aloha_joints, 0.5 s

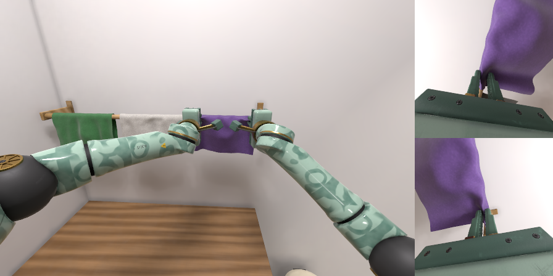R joints 75 18 -43 81 16 -61 -27, 760 -155 529, 100 3 -2, 2 1 100, 8. L joints 106 12 -97 65 23 -51 15, 777 31 530, 99 -15 0, 0 -1 -100, 17. Torso joints 327. Base. Head 0 20. Camera 163 0 684, 94 0 -35, 0 -100 0
[1.854, 0.201, -1.693, 1.135, 0.396, -0.895, 0.267, 0.15, 1.314, 0.320, -0.755, 1.415, 0.271, -1.064, -0.476, 0.07, 0.327, 0.000, 0.000, 0.000, -0.001, 0.352]

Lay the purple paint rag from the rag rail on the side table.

[1.854, 0.219, -1.687, 1.176, 0.403, -0.922, 0.271, 0.09, 1.303, 0.327, -0.749, 1.450, 0.280, -1.091, -0.471, 0.05, 0.327, 0.000, 0.000, -0.001, -0.002, 0.352]
